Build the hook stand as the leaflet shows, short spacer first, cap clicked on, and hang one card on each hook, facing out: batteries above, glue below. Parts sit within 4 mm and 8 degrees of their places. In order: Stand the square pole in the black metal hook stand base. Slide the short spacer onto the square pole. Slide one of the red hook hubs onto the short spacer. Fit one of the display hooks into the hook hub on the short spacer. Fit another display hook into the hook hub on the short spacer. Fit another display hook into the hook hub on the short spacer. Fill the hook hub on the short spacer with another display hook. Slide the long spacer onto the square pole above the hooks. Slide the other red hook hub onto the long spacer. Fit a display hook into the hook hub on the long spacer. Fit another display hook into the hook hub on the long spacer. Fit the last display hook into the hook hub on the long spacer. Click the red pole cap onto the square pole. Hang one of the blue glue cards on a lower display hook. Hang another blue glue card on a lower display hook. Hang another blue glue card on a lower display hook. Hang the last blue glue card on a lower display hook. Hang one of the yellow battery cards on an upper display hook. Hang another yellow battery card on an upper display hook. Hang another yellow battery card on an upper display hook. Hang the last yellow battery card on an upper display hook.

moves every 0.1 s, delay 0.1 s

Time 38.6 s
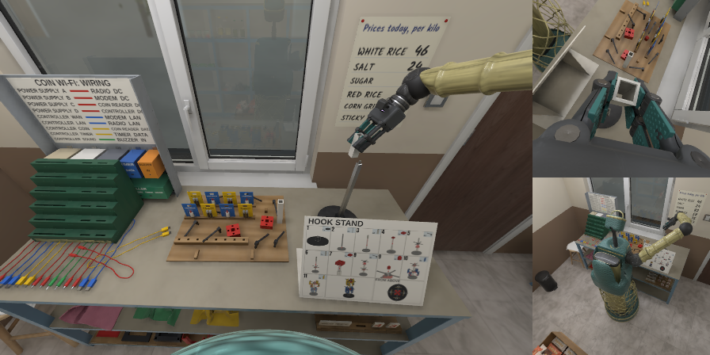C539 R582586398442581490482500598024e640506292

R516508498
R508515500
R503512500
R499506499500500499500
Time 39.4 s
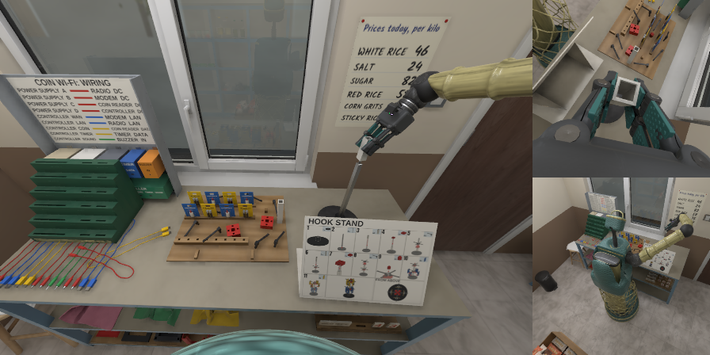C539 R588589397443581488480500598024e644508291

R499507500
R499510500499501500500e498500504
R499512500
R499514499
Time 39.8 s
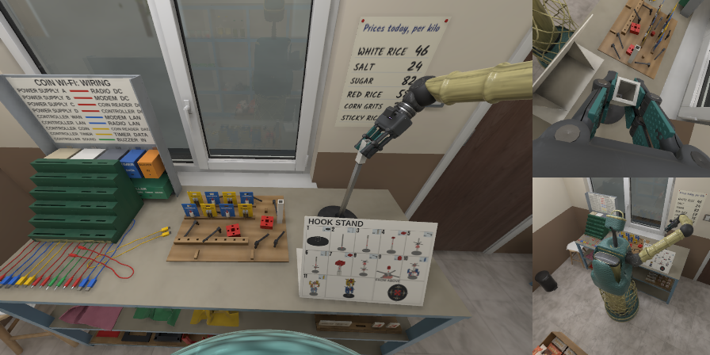C539 R588593397442581487481501598024e643509292

R500517499
R500524500
R500531500
R500537500
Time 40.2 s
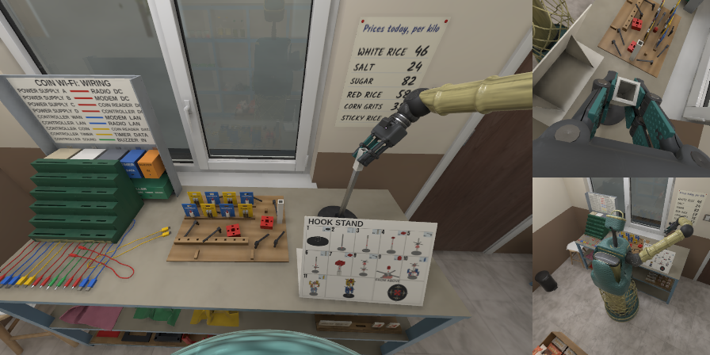C539 R588603397442581487480502598024e644511294

R500541499
R500543499
R500544499
R500543500
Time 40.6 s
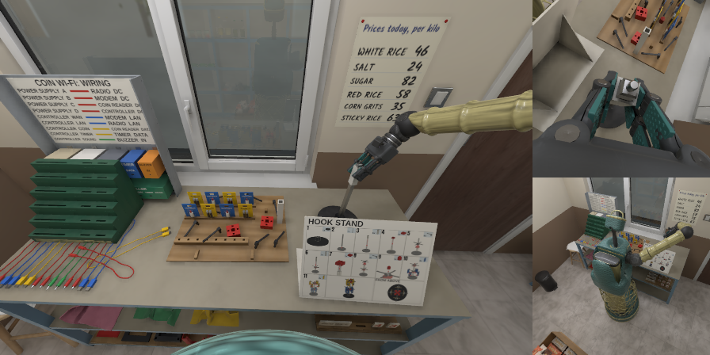C539 R588623397442581487480502598024e645521301

R500543500
R500543499
R500543499
R499543499
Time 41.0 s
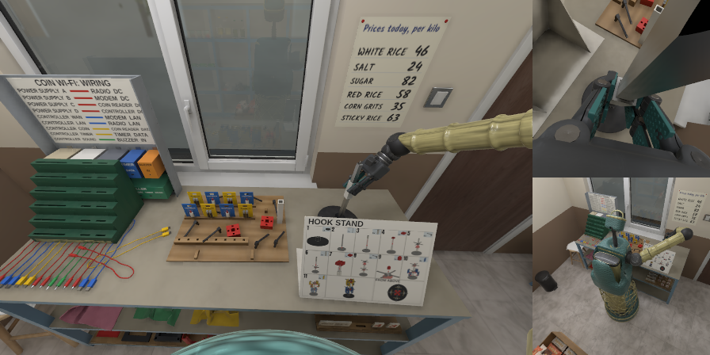C539 R588643397442581487480502598024e646530307

R499542499
R500539500
R500535500
R500528499
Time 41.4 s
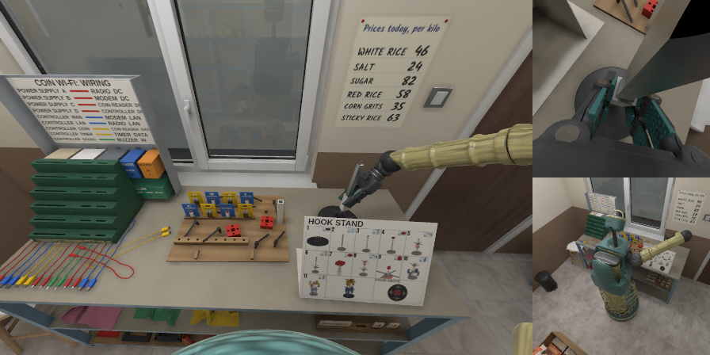C539 R588659397442581487480502598024e646537312

R500522499
R500515499
R500510499
R500504500
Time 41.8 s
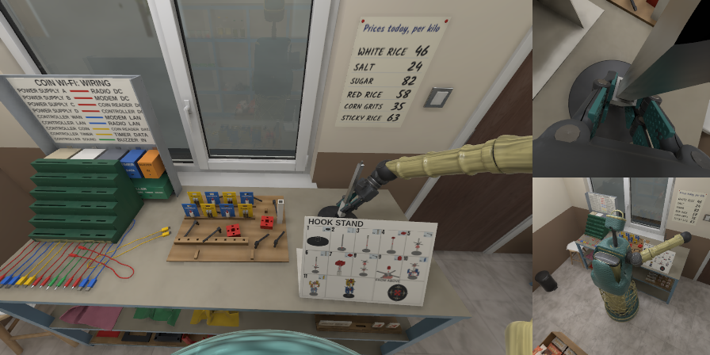C539 R588668397442581488480501598024e646544315

hold
hold
R500501499500500499517
hold
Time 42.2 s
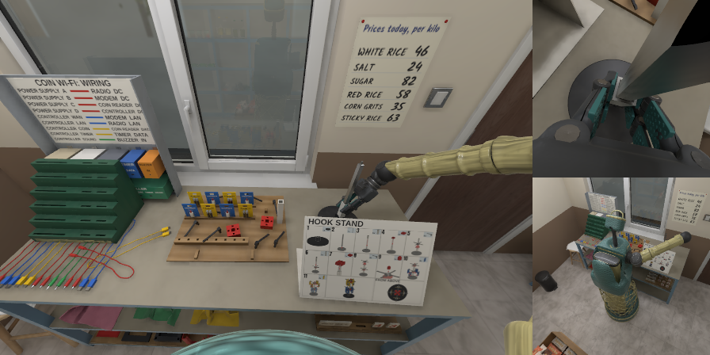C539 R588668397442581487480501598024e646544315

hold
hold
hold
hold
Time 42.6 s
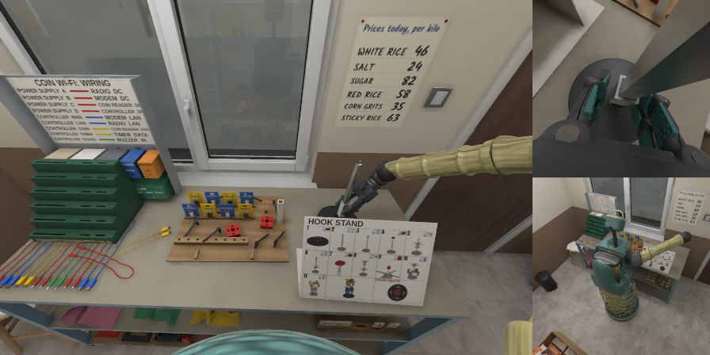C539 R588669396443581487480501598041e645544315

hold
hold
R499499500
R499498500
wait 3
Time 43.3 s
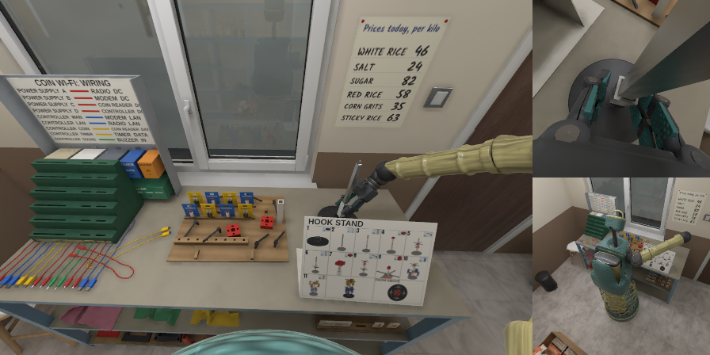C539 R588668397443581487480501598041e645544315

R503491501
R508483502
R512476502
R514473502
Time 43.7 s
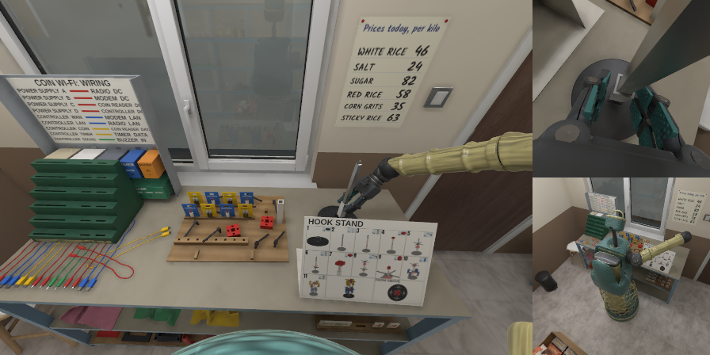C539 R591662397443581487480501598041e647541312

R516467504
R516460504500500500527
R510449502500503500500
R502439500499506501500
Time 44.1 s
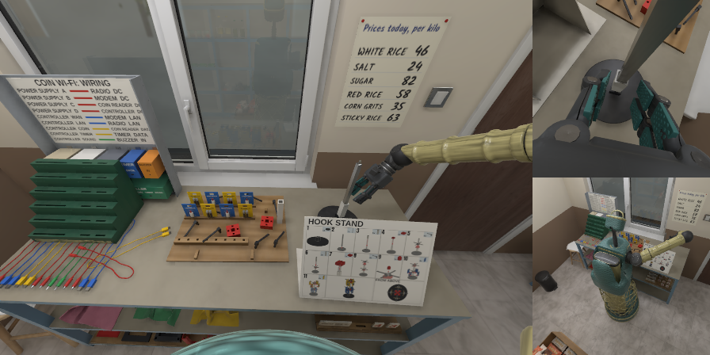C539 R598648399443581488481501598049e648536307

R489435498499508501500
R479435497500510501500
R474435496500511501500e494461473
R473437494499512502500e492463474
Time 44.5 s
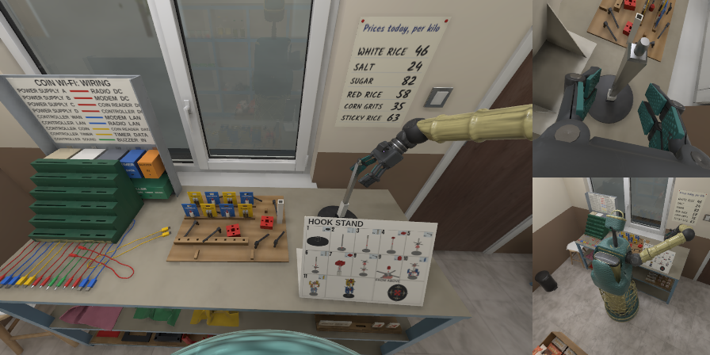C539 R592620398440580497495500600068e649521296

R468439494499512502500
R463444493500512502500
R455450492500513502500
R448459490500514502500
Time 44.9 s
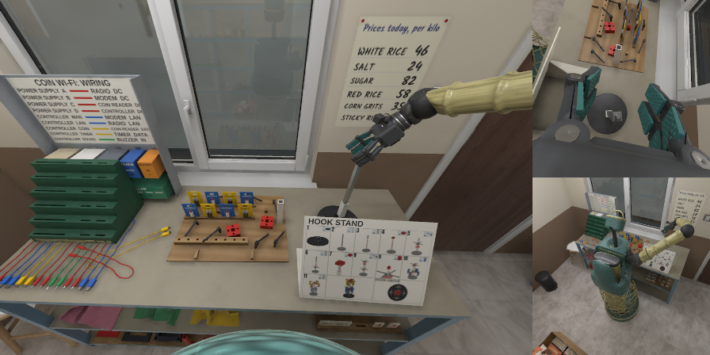C539 R575591395439579510518501598068e643501282

R441469489500514502500
R437478488500513502500
R435488488501512502500
R434495487501512502500
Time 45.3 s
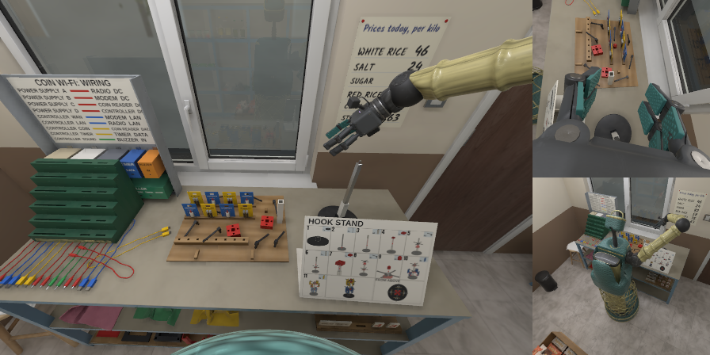C539 R552581391440577522535501594068e633489279

R433500487501512502500e454469504
R433502487501512502500e449470507
R432507487501513501500e446474509
R435513488501513501500e443478512
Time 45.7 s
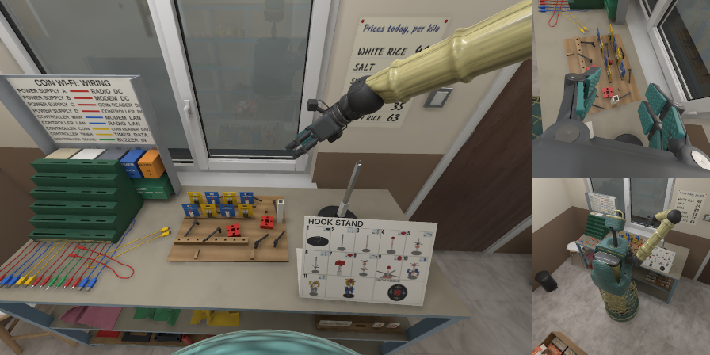C539 R523582386444576534552501585068e613476280

R437522488501513502500
R440529489501514502500
R445539490502515502500
R451547490502515501500
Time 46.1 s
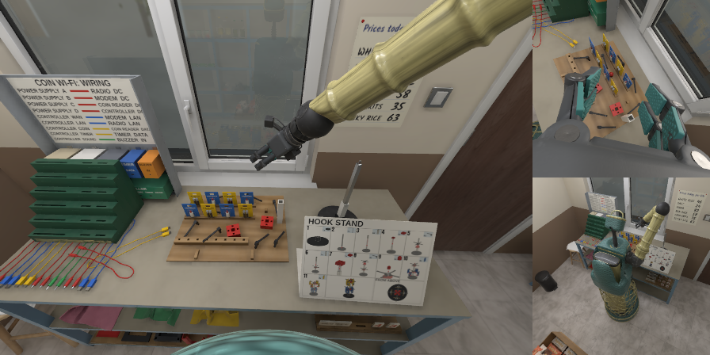C539 R496592381451574546569501572068e586467287

R459554492501514501500
R465558493501513501500e445523545
R472562495502513501500e451532549
R479565496502512501500e453539550
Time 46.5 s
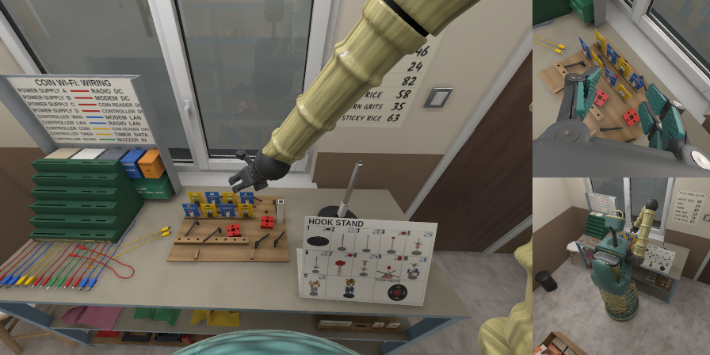C539 R479615378462573557583500556068e558472303

R481567496501512501500e454546549
R481566496501512501500e454550547
R482567496502512501500
R483566497502511500500
